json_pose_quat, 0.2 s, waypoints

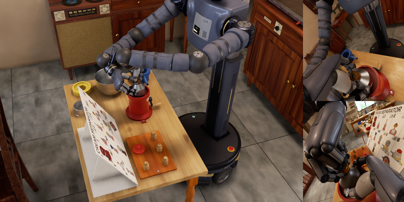R 538 15 164, -66 56 -50, 65 76 0, 60, tips 15 8 124, 25 84 125, 7 83 125, -10 43 56, -22 42 51. L 531 21 213, 0 0 -100, 81 58 0, 22, tips 15 -28 124, 24 -64 125, 6 -66 126, -10 -43 56, -22 -42 51. Base. Camera 1229 1145 1228, -43 -62 -66, -82 57 0
{"right": {"position": [0.538, 0.015, 0.164], "rotation": [0.471, -0.297, -0.812, -0.174], "gripper": 0.060, "thumb": [0.015, 0.008, 0.124], "index": [0.025, 0.084, 0.125], "middle": [0.007, 0.083, 0.125], "ring": [-0.010, 0.043, 0.056], "little": [-0.022, 0.042, 0.051]}, "left": {"position": [0.531, 0.021, 0.213], "rotation": [0.001, 0.457, 0.889, 0.002], "gripper": 0.022, "thumb": [0.015, -0.028, 0.124], "index": [0.024, -0.064, 0.125], "middle": [0.006, -0.066, 0.126], "ring": [-0.010, -0.043, 0.056], "little": [-0.022, -0.042, 0.051]}, "base": [0.000, 0.000, 0.000]}

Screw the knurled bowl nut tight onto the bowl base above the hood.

{"right": {"position": [0.537, 0.015, 0.160], "rotation": [0.471, -0.296, -0.813, -0.172], "gripper": 0.045, "thumb": [0.014, 0.044, 0.117], "index": [0.023, 0.064, 0.123], "middle": [0.006, 0.066, 0.122]}, "left": {"position": [0.531, 0.019, 0.212], "rotation": [-0.004, 0.629, 0.778, -0.001], "gripper": 0.008, "thumb": [0.013, -0.036, 0.122], "index": [0.023, -0.062, 0.125], "middle": [0.006, -0.062, 0.124], "little": [-0.021, -0.041, 0.051]}}
